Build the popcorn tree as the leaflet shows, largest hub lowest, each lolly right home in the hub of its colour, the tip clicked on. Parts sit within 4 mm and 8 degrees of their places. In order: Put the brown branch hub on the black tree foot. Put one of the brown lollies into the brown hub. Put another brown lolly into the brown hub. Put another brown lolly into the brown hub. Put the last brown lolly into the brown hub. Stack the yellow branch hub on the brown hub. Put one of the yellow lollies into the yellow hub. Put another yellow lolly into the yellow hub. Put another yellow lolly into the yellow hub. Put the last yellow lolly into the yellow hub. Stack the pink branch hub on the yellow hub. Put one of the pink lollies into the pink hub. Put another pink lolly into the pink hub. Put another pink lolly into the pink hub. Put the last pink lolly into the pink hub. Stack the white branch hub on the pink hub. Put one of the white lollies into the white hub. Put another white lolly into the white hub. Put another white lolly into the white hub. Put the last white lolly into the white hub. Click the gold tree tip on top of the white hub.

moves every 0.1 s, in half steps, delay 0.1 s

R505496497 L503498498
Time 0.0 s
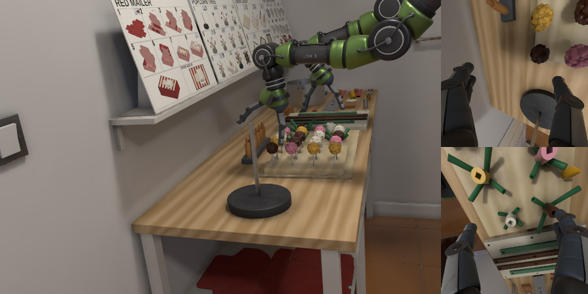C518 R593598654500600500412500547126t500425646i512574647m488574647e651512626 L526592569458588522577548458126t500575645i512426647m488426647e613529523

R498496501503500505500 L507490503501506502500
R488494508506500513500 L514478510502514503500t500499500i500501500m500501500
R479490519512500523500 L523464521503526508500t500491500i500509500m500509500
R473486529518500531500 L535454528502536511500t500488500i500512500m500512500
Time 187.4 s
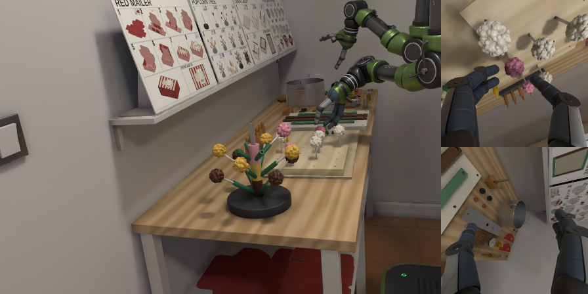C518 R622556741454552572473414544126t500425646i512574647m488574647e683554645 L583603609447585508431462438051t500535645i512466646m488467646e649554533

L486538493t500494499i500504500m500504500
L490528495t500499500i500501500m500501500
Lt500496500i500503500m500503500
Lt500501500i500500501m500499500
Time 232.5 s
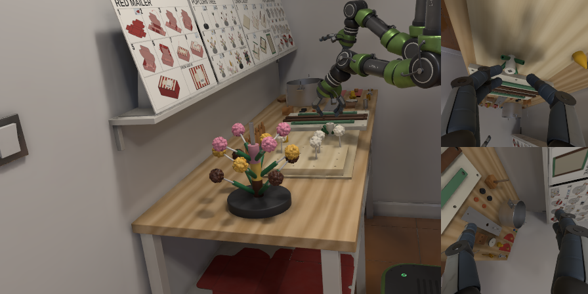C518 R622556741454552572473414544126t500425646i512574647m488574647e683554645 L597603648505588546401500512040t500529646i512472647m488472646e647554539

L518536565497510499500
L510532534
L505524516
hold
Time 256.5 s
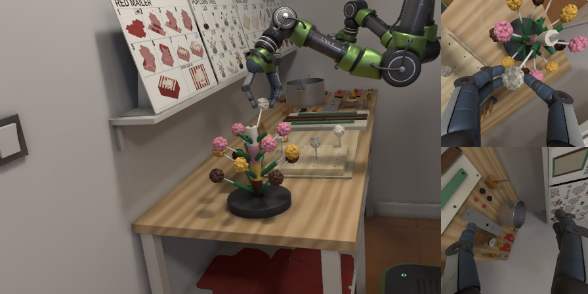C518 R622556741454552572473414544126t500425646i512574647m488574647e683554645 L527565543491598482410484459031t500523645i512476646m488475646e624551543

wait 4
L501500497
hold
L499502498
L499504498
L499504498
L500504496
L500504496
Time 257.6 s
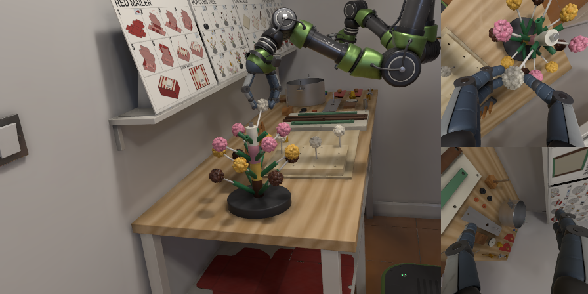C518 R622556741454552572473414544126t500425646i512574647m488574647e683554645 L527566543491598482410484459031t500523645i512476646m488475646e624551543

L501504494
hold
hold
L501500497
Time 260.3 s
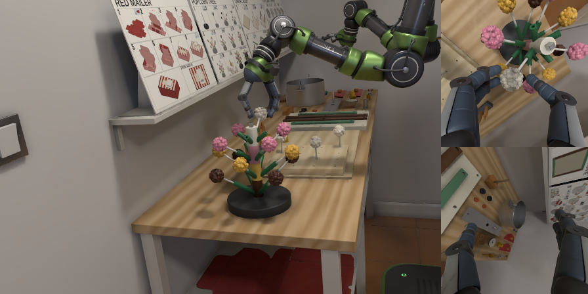C518 R622556741454552572473414544126t500425646i512574647m488574647e683554645 L524571537490598483411484458044t500530645i512470647m488468647e625551541

hold
hold
hold
L507476503
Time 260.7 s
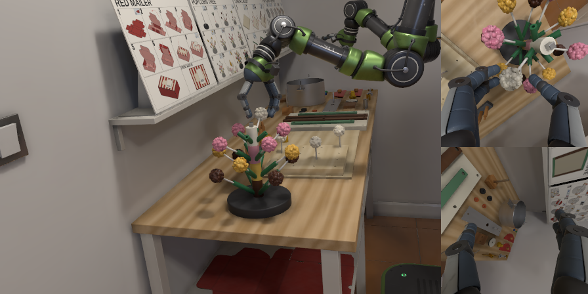C518 R622556741454552572473414544126t500425646i512574647m488574647e683554645 L524571537490598483411484458048t500533645i512468647m488468647e625551541

L514456510502500499500t500502501i500498500m500498500
L535452532506502494500
L559464555512502490500
L582488576516502485500
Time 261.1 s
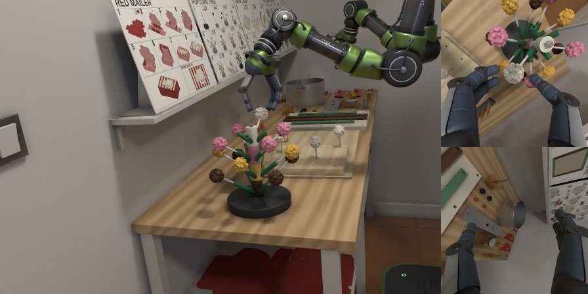C518 R622556741454552572473414544126t500425646i512574647m488574647e683554645 L527565540491598484410485458051t500535646i512467647m488467647e624551542

L596506586520502483500
L602522591521502481500
L604532595523502480500
L604538595523502480500
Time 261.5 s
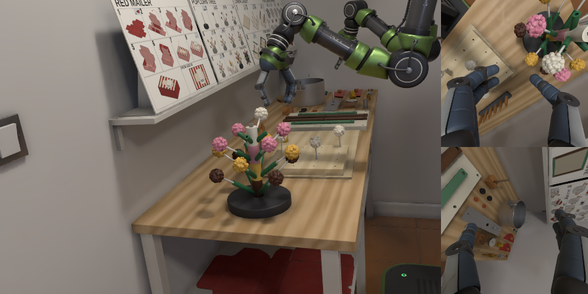C518 R622556741454552572473414544126t500425646i512574647m488574647e683554645 L541566553499600494409497458052t500535646i512467646m488466647e629552543

L603544593523502480500
L602548591523502480500
L599552591523502480500
L599556591523502480500
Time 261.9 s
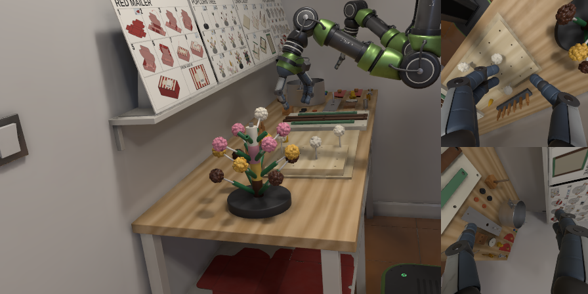C518 R622556741454552572473414544126t500425646i512574647m488574647e683554645 L556573568509599505409510460052t500535646i512467646m488466647e638554542

L598560589521502481500
L597564587521502481500
L594568587522502483500
L593570585522502483500
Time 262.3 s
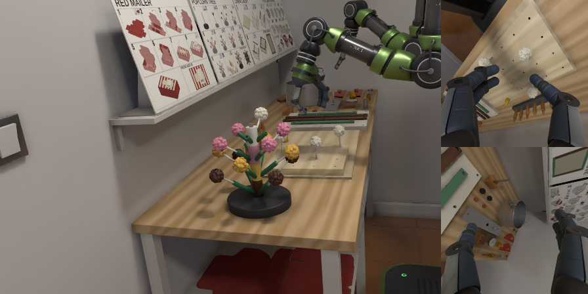C518 R622556741454552572473414544126t500425646i512574647m488574647e683554645 L571582582518597516410523463052t500535646i512467646m488466647e645554539

L591572582522502483500
L585570576521502484500
L574566567519502485500
L559560550
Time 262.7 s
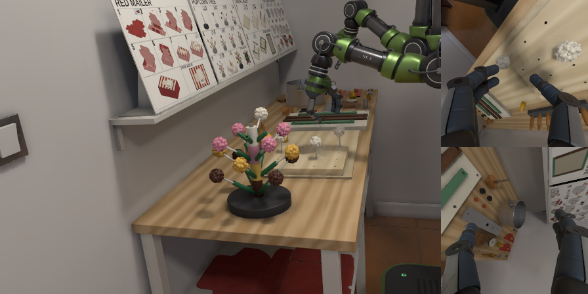C518 R622556741454552572473414544126t500425646i512574647m488574647e683554645 L585593595527593526412534467052t500535646i512467646m488466647e651554535

L543552534
L528540518
L515526509502500499500
hold
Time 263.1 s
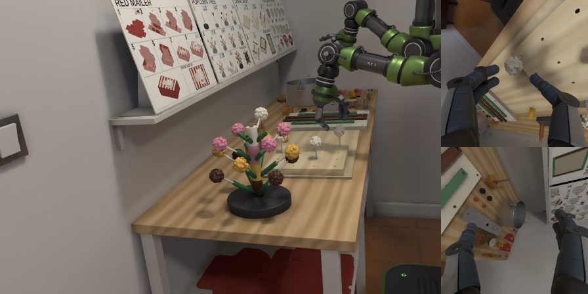C518 R622556741454552572473414544126t500425646i512574647m488574647e683554645 L591601600530591529413539469052t500535646i512467646m488466647e653554532

hold
hold
hold
L507514500
L514528503t500496500i500504500m500504500
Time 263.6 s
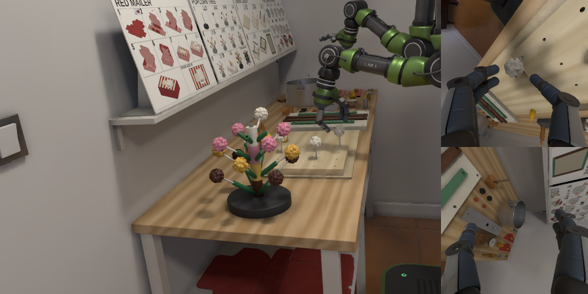C518 R622556741454552572473414544126t500425646i512574647m488574647e683554645 L592602601530591530413539469052t500535646i512467646m488466647e654554532

L518538505t500496499i500502500m500502500
L518540505i500503500m500503500
L512528504t500497500i500502500m500502500
Lt500494499i500505499m500505499
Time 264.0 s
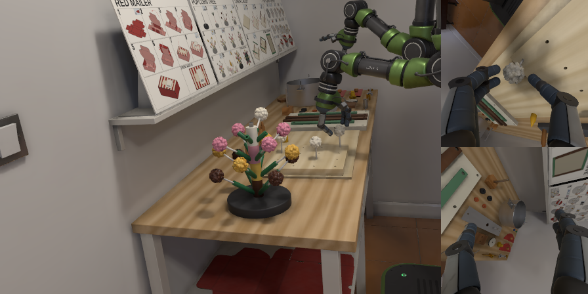C518 R622556741454552572473414544126t500425646i512574647m488574647e683554645 L594607602530591529413539469046t500531645i512469647m488469647e654554531

L504506500t500499500i500501500m500502500
Lt500497500i500503500m500504500
Lt500496501i500504501m500504501
Lm500505500
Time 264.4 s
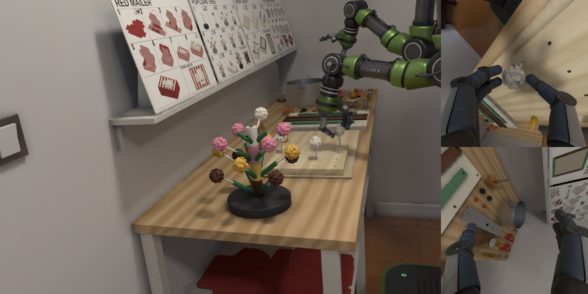C518 R622556741454552572473414544126t500425646i512574647m488574647e683554645 L594609602530591529413539469040t500528645i512471646m488472646e655554531

Lt500495500i500505500m500505500
Lt500498499i500502499m500502499
Lt500495498i500504499m500504499
Lt500492497i500506498m500507498
Lt500491497
